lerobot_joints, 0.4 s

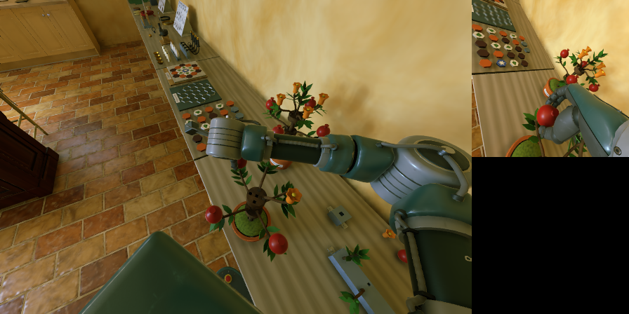R joints 86 -5 -92 108 51 -99 103, 393 212 1156, -2 -1 -100, 99 13 -2, 41, tips 15 16 124, 24 72 125, 6 72 125, -10 42 56, -22 41 51. Torso joints 881. Base. Camera 116 41 1595, 50 34 -79, 56 -83 0
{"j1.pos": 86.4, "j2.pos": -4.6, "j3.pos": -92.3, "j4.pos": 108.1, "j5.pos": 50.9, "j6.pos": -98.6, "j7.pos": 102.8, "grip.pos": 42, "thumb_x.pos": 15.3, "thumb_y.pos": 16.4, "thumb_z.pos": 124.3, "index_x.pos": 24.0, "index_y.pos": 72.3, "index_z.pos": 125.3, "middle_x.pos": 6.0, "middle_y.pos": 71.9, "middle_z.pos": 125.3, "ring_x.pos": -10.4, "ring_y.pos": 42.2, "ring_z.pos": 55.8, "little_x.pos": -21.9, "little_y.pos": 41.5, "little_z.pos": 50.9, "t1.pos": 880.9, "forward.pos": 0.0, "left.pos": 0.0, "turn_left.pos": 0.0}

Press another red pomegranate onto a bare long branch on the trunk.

{"j1.pos": 85.9, "j2.pos": -4.5, "j3.pos": -93.0, "j4.pos": 108.0, "j5.pos": 50.2, "j6.pos": -98.1, "j7.pos": 102.8, "grip.pos": 27, "thumb_x.pos": 16.9, "thumb_y.pos": 37.0, "thumb_z.pos": 120.6, "index_x.pos": 22.8, "index_y.pos": 62.5, "index_z.pos": 123.2, "middle_x.pos": 5.8, "middle_y.pos": 61.7, "middle_z.pos": 122.5, "ring_x.pos": -10.1, "ring_y.pos": 42.1, "ring_z.pos": 56.3, "little_x.pos": -21.5, "little_y.pos": 41.5, "little_z.pos": 50.7, "t1.pos": 880.9, "forward.pos": 0.0, "left.pos": 0.0, "turn_left.pos": 0.0}
